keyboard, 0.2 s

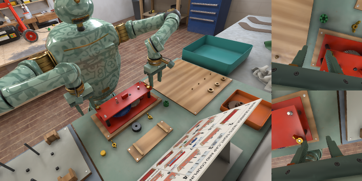R -288 477 435, 1 100 0, -77 0 -63, 50. L 48 478 592, -1 100 0, -77 0 -63, 50. Base. Camera 585, -8 66 74, 99 12 0

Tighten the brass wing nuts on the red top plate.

R> d10 w12 q6 L> a9 r1 s12 q6
